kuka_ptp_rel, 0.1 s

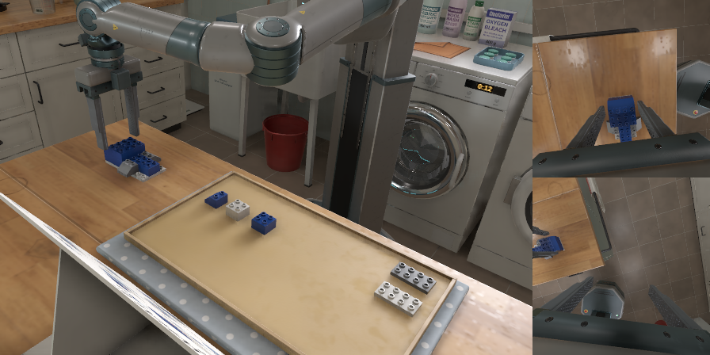R joints 99 30 -85 89 -82 99 -120, 655 -151 1113, 0 0 -100, 0 -100 0, 128. L joints 74 24 -72 74 73 -96 -16, 720 160 919, 0 0 -100, -89 -46 0, 75. Torso joints 737. Base. Camera 848 1099 1390, -40 -75 -53, -89 45 4

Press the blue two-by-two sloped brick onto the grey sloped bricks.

L: PTP_REL {A1 -0.25, A2 1.25, A3 1.08, A4 1.54, A5 -0.02, A6 -0.98, A7 6.84}
